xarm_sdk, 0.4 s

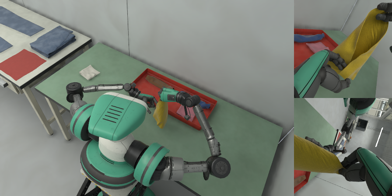R 445 -25 340, 65 60 -46, -68 73 -1, 0, tips 16 47 123, 25 52 126, 6 48 126, -10 43 56, -22 42 51. L 416 19 167, -50 -76 -41, -83 55 0, 32, tips 15 -24 124, 24 -70 125, 6 -70 126, -10 -40 66, -21 -39 60. Base. Camera -324 -413 1274, 55 36 -76, 57 -82 3
right.set_servo_cartesian([444.6, -25.2, 340.4, -179.2, 62.4, -136.2])
right.set_gripper_position(0)
right.move_thumb(15.9, 47.0, 123.4)
right.move_index(24.8, 52.4, 126.3)
right.move_middle(6.1, 47.9, 126.0)
right.move_ring(-10.2, 43.0, 56.1)
right.move_little(-21.9, 41.9, 50.5)
left.set_servo_cartesian([416.3, 19.1, 166.7, 179.6, -65.6, -123.1])
left.set_gripper_position(281)
left.move_thumb(15.1, -23.7, 124.0)
left.move_index(23.6, -70.3, 125.3)
left.move_middle(6.1, -70.5, 125.7)
left.move_ring(-9.9, -39.9, 66.1)
left.move_little(-21.3, -39.2, 59.8)
base.move(0.0, 0.0, 0.0)

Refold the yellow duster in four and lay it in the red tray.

right.set_servo_cartesian([444.4, -25.0, 340.4, -179.2, 62.4, -136.2])
right.set_gripper_position(1)
right.move_thumb(20.3, 81.1, 102.8)
right.move_index(17.4, 30.3, 115.4)
right.move_middle(3.1, 28.1, 113.1)
right.move_ring(-10.6, 42.6, 56.0)
right.move_little(-21.5, 41.9, 50.4)
left.set_servo_cartesian([415.0, 17.5, 165.0, 179.6, -65.6, -123.0])
left.set_gripper_position(283)
left.move_thumb(15.3, -23.5, 124.0)
left.move_index(23.6, -70.6, 125.4)
left.move_middle(6.1, -71.1, 125.0)
left.move_ring(-9.9, -39.9, 66.8)
left.move_little(-21.1, -39.2, 60.4)
base.move(0.0, 0.1, 0.0)
